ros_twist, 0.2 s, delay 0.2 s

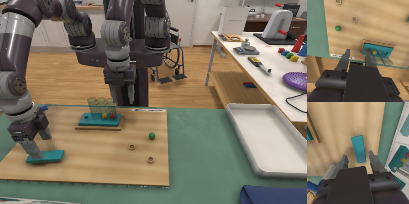R 579 -162 916, -1 0 -100, 99 14 -1, 65. L 430 82 1004, -1 0 -100, 1 -100 0, 48. Base. Camera 932 214 1355, -81 -4 -58, -5 100 0

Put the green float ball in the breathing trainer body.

right_twist: {linear: {x: 0.000, y: 0.000, z: 0.000}, angular: {x: 0.00, y: 0.00, z: 0.00}}
right_gripper: {position: 0.065}
left_twist: {linear: {x: 0.064, y: 0.170, z: -0.121}, angular: {x: -0.04, y: 0.03, z: -0.01}}
left_gripper: {position: 0.051}
cmd_vel: {linear: {x: 0.000, y: 0.000}, angular: {z: 0.00}}
